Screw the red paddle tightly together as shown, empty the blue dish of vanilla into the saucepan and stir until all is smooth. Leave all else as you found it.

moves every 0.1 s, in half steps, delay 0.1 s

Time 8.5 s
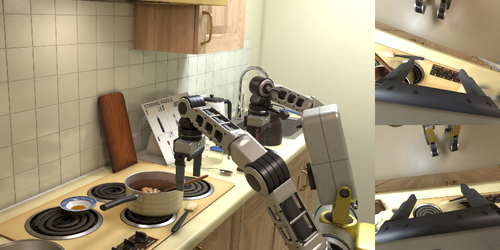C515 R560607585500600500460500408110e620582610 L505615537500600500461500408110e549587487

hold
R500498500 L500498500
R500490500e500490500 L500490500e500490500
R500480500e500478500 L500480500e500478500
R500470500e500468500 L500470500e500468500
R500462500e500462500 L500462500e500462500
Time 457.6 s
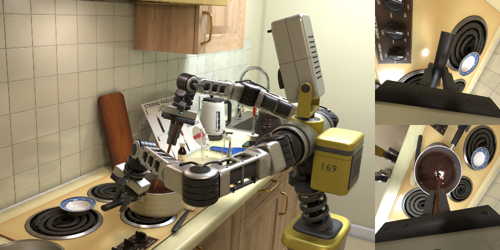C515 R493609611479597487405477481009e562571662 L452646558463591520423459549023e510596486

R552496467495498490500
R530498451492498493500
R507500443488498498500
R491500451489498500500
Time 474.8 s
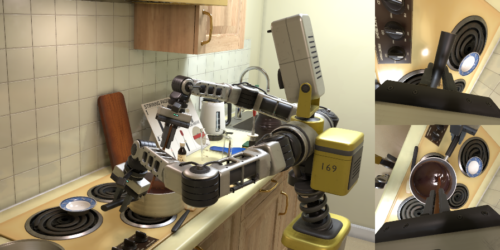C515 R486610606475596484406472482009e558572656 L452646558463591520423459549023e510596486

R564494523504500489500
R568494492498498489500
R560494468494498489500
R536496447490498492500
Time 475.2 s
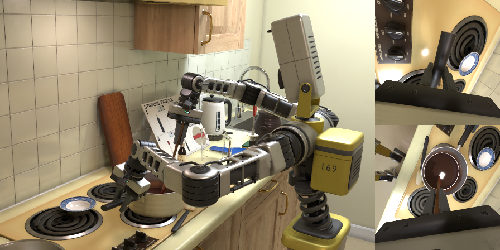C515 R499609608482597485404480481009e562571663 L452646558463591520423459549023e510596486

R508500436488498498500
R477502437489498502500
R454504452491498507500
R437506475496500511500
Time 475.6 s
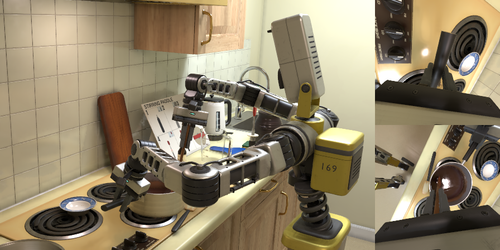C515 R499609596484596478404480481009e558572655 L452646558463591519423459549023e510596486

R431506501501502513500
R439506530506502513500
R458504552509502510500
R488500564509504504500
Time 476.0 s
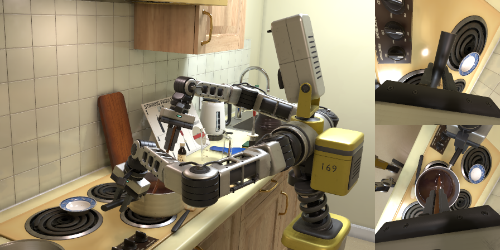C515 R486610598476595479406472481009e556573651 L452646558463591519423459549023e510596486

R518496565511504498500
R545494550509502493500
R564494529507500488500
R568494501501500487500
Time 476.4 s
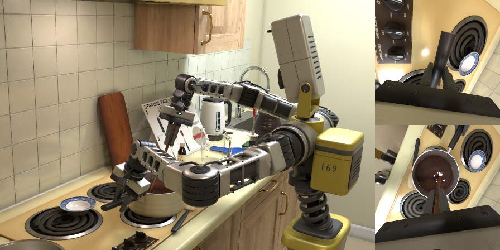C515 R491609610477596486405475481009e561571660 L452646558463591520423459549023e510596486

R561496475494498487500
R541498450491498490500
R517498436489498496500
R484500436489498502500
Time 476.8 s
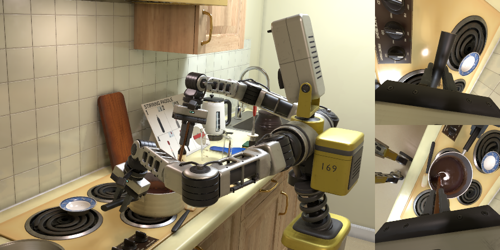C515 R502609603485597483403482481009e561571660 L452646558463591520423459549023e510596486

R456504448491498507500
R437506473494498510500
R432506499499500514500
R440506528504502512500
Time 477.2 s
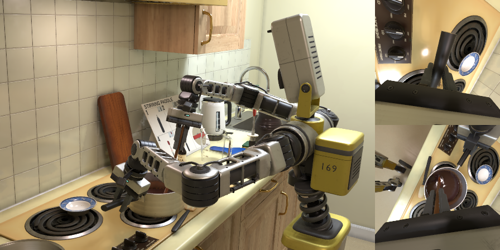C515 R492609594480595477405476481009e557573652 L452646558463591519423459549023e510596486

R457504550510504508500
R486500563511504504500
R516496564511502498500
R545496550509502493500
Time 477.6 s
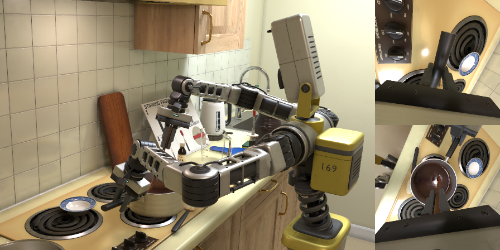C515 R486610605475595483406472482009e558572655 L452646558463591520423459549023e510596486

R562494528504502489500
R567494498501500487500
R563494471496498488500
R540498447490496492500e500494496
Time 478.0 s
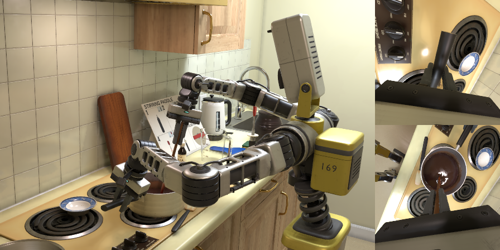C515 R498609608482597486404480481009e562571662 L452646558463591520423459549023e510596486

R511500438488498498500
R478502440489498502500
R453504450491498507500
R437506475496500511500
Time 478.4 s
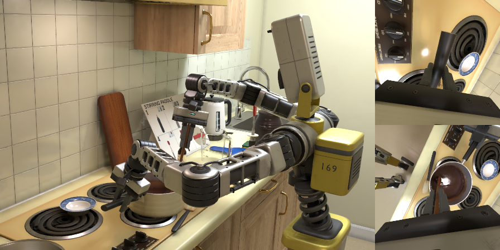C515 R499609596484596478404479481009e558571655 L452646558463591519423459549023e510596486

R431506501499500513500
R441504531504502512500
R458504552509504510500
R490500565512504502500
